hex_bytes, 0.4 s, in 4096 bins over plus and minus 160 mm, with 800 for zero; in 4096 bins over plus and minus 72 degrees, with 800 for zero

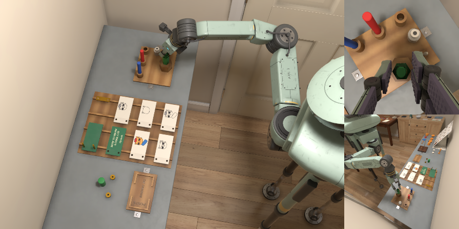R -3 1449 1002, -30 91 27, 67 0 74, 28. Base. Camera 1579, 1 90 44, 100 -2 0

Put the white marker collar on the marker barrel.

8598238058137D37A3AD9800800800
